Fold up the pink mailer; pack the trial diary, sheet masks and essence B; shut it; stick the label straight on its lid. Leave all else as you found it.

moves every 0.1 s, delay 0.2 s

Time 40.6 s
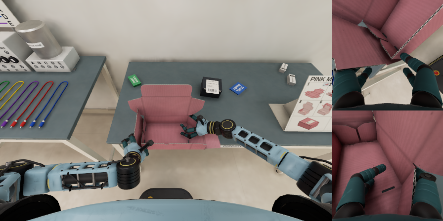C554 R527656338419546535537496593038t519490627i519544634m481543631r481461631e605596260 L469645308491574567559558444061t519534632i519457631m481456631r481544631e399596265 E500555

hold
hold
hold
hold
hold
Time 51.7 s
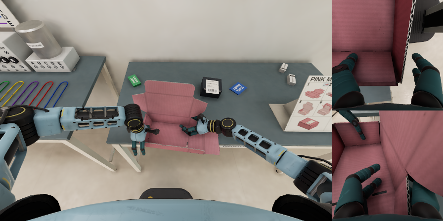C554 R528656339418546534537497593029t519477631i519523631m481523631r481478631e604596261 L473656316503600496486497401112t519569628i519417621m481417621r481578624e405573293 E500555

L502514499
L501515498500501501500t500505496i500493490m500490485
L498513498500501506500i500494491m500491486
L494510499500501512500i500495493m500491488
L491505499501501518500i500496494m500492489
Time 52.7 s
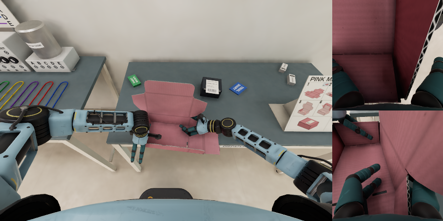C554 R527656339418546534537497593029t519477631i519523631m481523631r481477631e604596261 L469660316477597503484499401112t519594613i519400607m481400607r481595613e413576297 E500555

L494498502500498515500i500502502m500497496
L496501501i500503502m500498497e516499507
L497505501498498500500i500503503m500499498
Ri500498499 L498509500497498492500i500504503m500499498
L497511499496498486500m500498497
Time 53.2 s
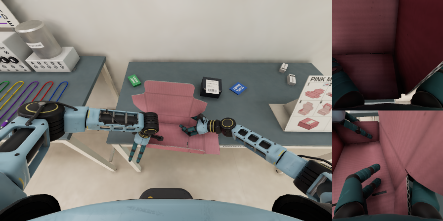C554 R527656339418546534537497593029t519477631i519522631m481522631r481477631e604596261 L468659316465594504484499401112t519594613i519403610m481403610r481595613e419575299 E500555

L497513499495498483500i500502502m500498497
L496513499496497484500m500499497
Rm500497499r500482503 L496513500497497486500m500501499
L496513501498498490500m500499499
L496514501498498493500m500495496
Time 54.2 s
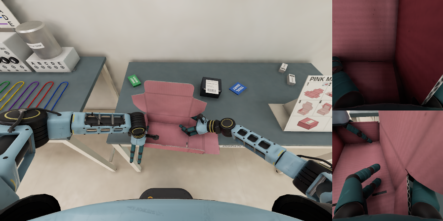C554 R527657340418546535537496593030t519477631i519523631m481523631r481478631e603597262 L468665317490600501485500401112t519594613i519406613m481407614r481595613e409577295 E500555

Rr500480503
hold
Lt500502499
L495512499t500501499i500505503m500504503r500496503
Rr500479503 L499496499495499497500i500506504m500506504r500488507
Rm500496499 L505473499494499493500t500499501i500506504r500489507
L507451499494499490500i500506504m500506503r500496502e482478498
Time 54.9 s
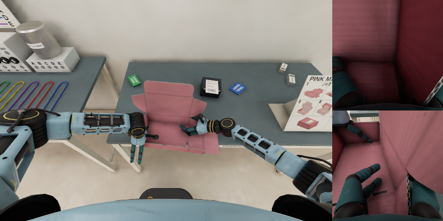C554 R527656340418546535537496593030t519477631i519523631m481524631r481478631e603597262 L469665317491600502485501401112t519595612i519407614m481409616r481593614e408577294 E500555

Ri500498499 L507432501496499490500i500506504m500504503r500497502
L507432501498503491500t500497503i500504503m500504503r500495503
L509442502500508492500t500488509i500520511m500520510r500478511
Rm500497500 L514460502501515493500t500491506i500502501m500501500r500499500
L517477503503520493500t500495504i500510505m500509504r500492504
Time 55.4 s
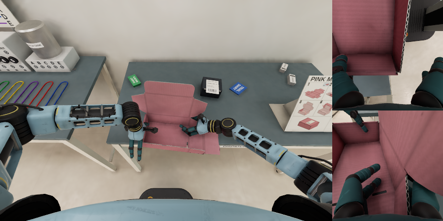C554 R527656339418546534537497593029t519477631i519522631m481523631r481477631e604596261 L472646316502600498485498401112t519593614i519416620m481417621r481582621e401568292 E500555

L520489503504524494500t500498500i500493495m500491495r500510494
Ri500499500 L521494503505525493500t500498500r500507496
Rr500480502 L522496503505526493500m500493496
L522497503505526493500t500499500
Rm500498499 L521498503506526493500e508498506
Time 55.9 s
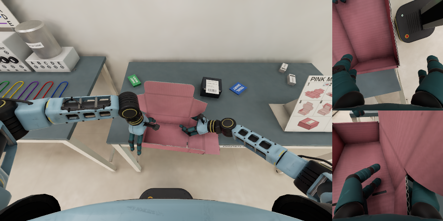C554 R527656339418546534537497593029t519477631i519522631m481522631r481477631e604596260 L479637317511599500459504409112t519584620i519419622m481419622r481581622e402566294 E500555

Ri500500499 L522498503506525493500
Ri500500499 L521498503506525493500
Ri500501500 L521497503505525493500
Rr500480503 L521497503505526493500
L521497503505526493500
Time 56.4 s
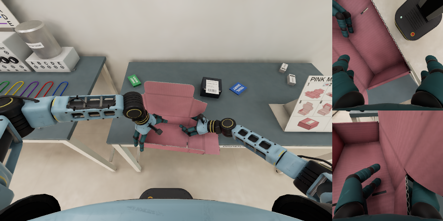C554 R527657339418546535537497593029t519477631i519523630m481522631r481477631e604597260 L488637318520598502432515429112t519582621i519418621m481417621r481583621e405566296 E500555

L522498503506526493500
Rm500499500 L521498503506525493500
L521498503506525493500
L521498503505525493500
L522497504505526493500
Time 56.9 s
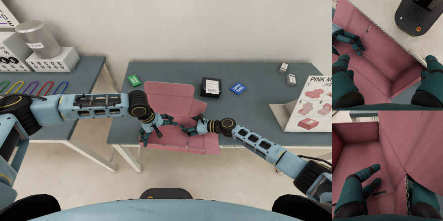C554 R527657339418546535537497593030t519477631i519523631m481523631r481477631e604597260 L496636319529596500413526457112t519582621i519418621m481417621r481583621e409567298 E500555

L522497504505525493500
L522497504506525493500
L521498503506525492500e513502506
Rr500481503 L516504506505522489500e507506502
L511511509503518485500
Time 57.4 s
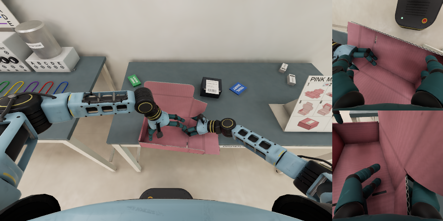C554 R527657339418546535537497593030t519477631i519523631m481523631r481477631e604597260 L505634320537593495407536490112t519582621i519418621m481417621r481583621e414568300 E500555

L503522513501512480500
L496530515500506477500
L492536513500502480500
L492539509500499486500
L494538505500499492500
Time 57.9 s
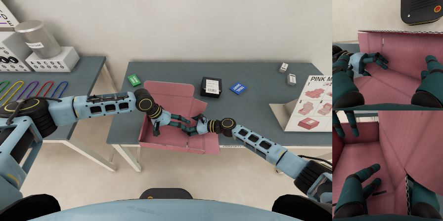C554 R527656339418546535537497593030t519477631i519523631m481523631r481477631e604596260 L509640323555583488418556509112t519582621i519418621m481417621r481583621e412576296 E500555

L497535502
Rm500499499 L498526500
L498520500
Lr500502499
hold
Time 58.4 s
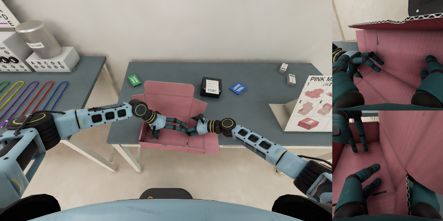C554 R527656340418546535537496593031t519477631i519524631m481524631r481479631e603597262 L508650327561579491422561509112t519582621i519418621m481417621r481580621e413581295 E500555

Ri500498500r500478503 Lt500502499r500505498
Lt500503499r500507497
R499511498t500496500i500502500m500501500r500472502 Lt500504498
R509502493497501496500t500484500i500516500m500514500r500458498 Lr500509496
R524490486495502492500t500472500i500532498m500530499r500442491 Lt500505497r500509495
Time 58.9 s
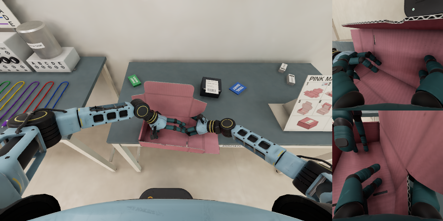C554 R527656340418545535537496593031t519477631i519524631m481525631r481479631e603597262 L507650327557582492419558510112t519580622i519418621m481417621r481579623e414580296 E500555

R547488481494491489500t500465500i500538499m500540498r500431482 Lr500510494
R566489482494477489500t500463495i500539494m500541494r500447476 Lt500506497r500511493
R576496481495473492500t500466489i500534489m500535489r500479488e520473500 Lt500506497r500511493
R575501480496480496500r500500499 Lt500505496r500511492
R557502473t500488493r500509506 Lt499505496r500510492
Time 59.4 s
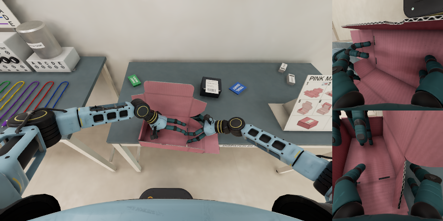C554 R544653333420556520523497597112t519429627i519570628m481571627r481408614e612587260 L507650327557582492419558511112t519582622i519418621m481417621r481581622e413580296 E500555

R534502464 Lr500509493
R512502461
R498503464
R485504476 Lt499502498
R474505489 Lr500506495
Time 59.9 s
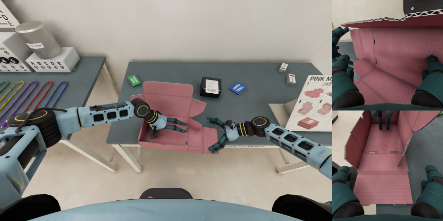C554 R557654319419557513514499599112t519417621i519583621m481583621r481416620e619580252 L507650327557582492419557511112t519585619i519418621m481417621r481585620e413580296 E500555

R466505499
R463505505
R471503507 Lt499502498r500507495
R482502506 Lt499503498
hold
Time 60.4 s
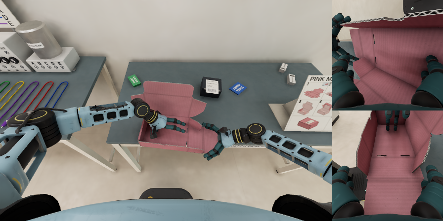C554 R548655316419557512514499599112t519417620i519583621m481583621r481416620e618583252 L507650327557582492419557511112t519583620i519418621m481417621r481583620e414580296 E500555

hold
R498501502
hold
hold
Lt498502498
hold
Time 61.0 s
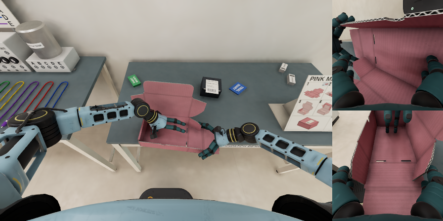C554 R545655317419557512514499599112t519417620i519583621m481583621r481416620e617583253 L507650327556582492419557511112t519583620i519418621m481417621r481583620e414580296 E500555

R498503504
hold
R498503504
hold
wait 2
Rt500527511i500494505m500493506r500507506 Lt498503498
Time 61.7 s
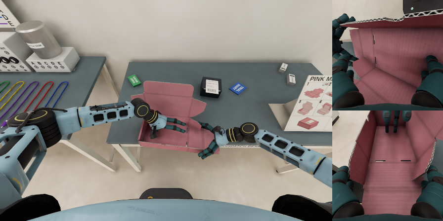C554 R545656317419557512514499599112t519417620i519583621m481583621r481416620e617584253 L507651327556582492419557511112t519583620i519418621m481417621r481583620e414580296 E500555

Ri500484509m500484509r500516509
Rt500530510i500484508m500484508r500516508
Rt500531504i500484507m500487506r500514506
Rt500531501i500483506m500490503r500511504
R499501503t500527499i500483505m500491502r500511503
